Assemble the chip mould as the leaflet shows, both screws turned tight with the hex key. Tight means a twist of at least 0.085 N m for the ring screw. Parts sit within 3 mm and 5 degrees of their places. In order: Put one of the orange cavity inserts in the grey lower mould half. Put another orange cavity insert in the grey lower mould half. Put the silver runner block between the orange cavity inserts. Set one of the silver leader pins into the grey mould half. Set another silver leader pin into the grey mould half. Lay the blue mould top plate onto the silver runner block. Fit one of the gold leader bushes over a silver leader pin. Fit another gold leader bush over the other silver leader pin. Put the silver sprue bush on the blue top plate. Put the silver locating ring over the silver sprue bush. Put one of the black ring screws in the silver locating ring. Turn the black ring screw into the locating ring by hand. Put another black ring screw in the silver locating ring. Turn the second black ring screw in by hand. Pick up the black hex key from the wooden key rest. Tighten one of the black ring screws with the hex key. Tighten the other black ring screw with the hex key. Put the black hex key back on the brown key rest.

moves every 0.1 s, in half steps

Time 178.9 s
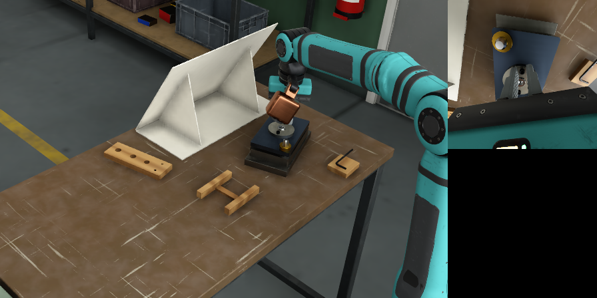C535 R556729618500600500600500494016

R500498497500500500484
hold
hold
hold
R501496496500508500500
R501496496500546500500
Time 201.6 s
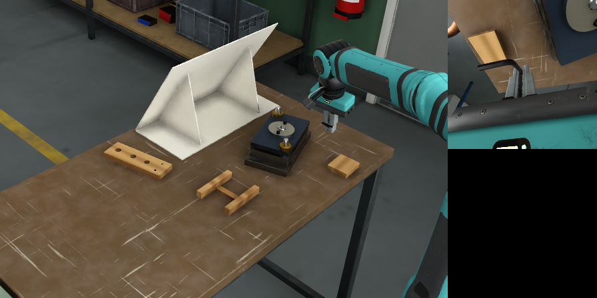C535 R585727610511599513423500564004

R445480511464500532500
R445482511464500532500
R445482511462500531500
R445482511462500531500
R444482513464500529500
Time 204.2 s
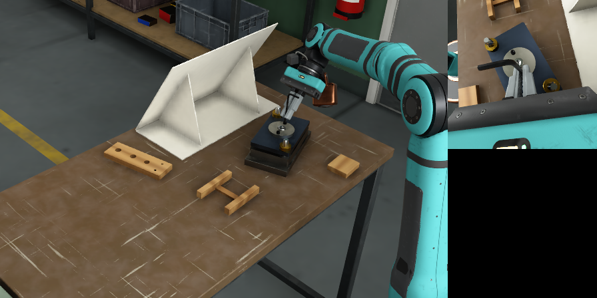C535 R555725617457576452426500567004

R499500499500544500500
R499500499501548499500
R500500497501550499500
R500500497501550499500
R501500499500550500500
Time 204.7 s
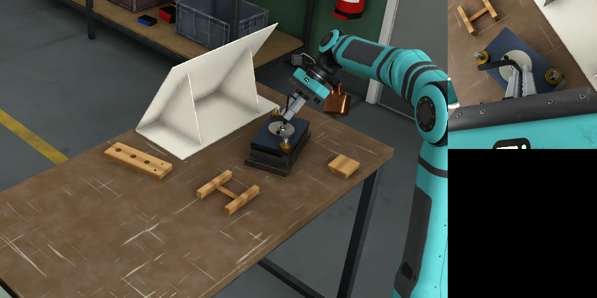C535 R555725618443576471454500589004

R501500499500550500500
R501500501500550500500
R501500501500550497500
R500500500500550497500
R500500500500550497500
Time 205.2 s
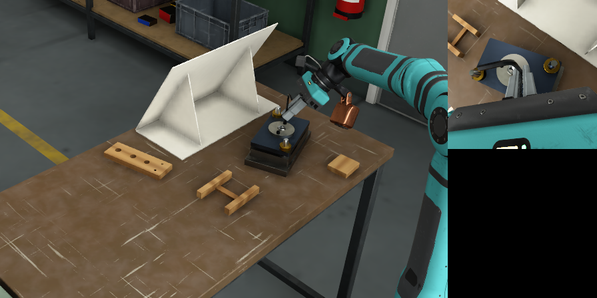C535 R555725618436577493489500599004

R501500499500550500500
R501500499500548500500
R501500499500548500500
R501500499501550499500
R501500499501550499500
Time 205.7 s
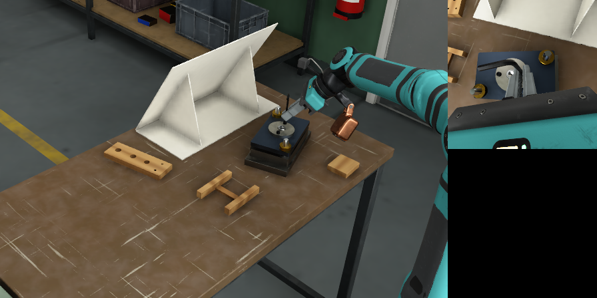C535 R555725618438576517526500597004

R501500499500546500500
R501502499499522499500
R500502497499496499500
R500502497499484499500
hold
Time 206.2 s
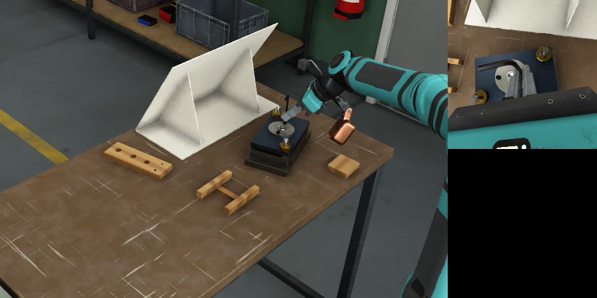C535 R555725619440577522534500594004

hold
hold
R501498499500500500530
hold
hold
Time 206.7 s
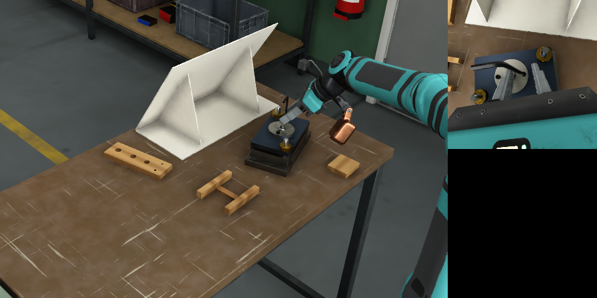C535 R555725619440577521533500594034

hold
R501498496500498500500
R501498496498488496500
R501496496497476489500
R500494497497466483500
R500494494497460480500
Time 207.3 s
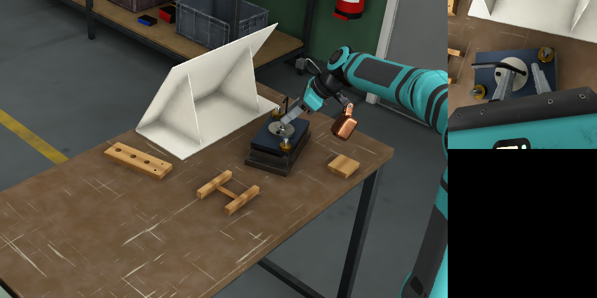C535 R555725618442580514523500597034

R500494494497458480500
R500492494498458479500
R501490496500458480500
R501490496501458479500
R503488494502456480500
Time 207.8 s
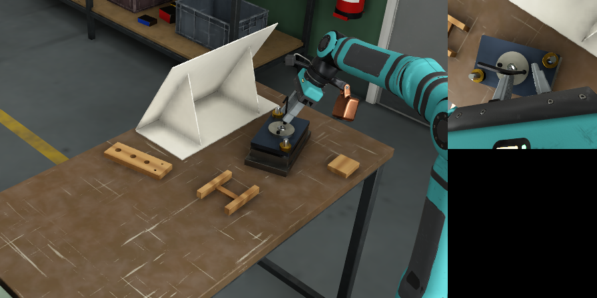C535 R555724618453588496492500600034

R500488494502456480500
R503488494504458482500
R501486496505458480500
R501486496508458480500
R500486494508458480500
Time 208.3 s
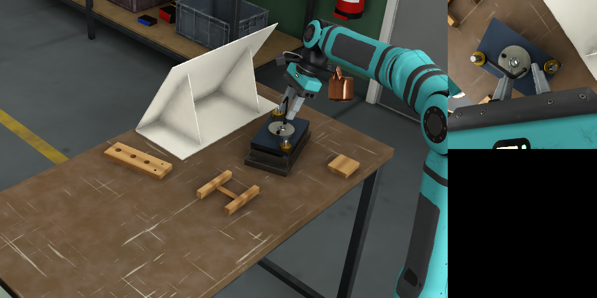C535 R556722617469594487461500592034

R500484494509458481500
R500482494511458483500
R501482496512458484500
R501482496512458484500
R501484496514458486500
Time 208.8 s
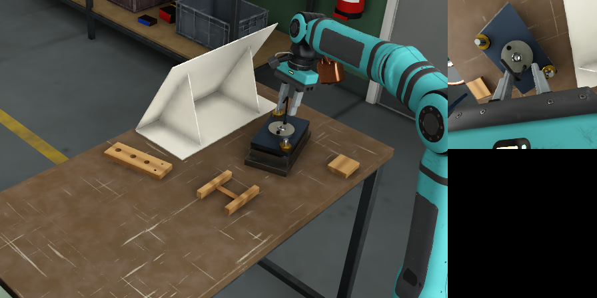C535 R556719617486598488434500575034

R501482496514458486500
R500480494515458487500
R500478494517458488500
R500480494518460490500
R500480494518460490500
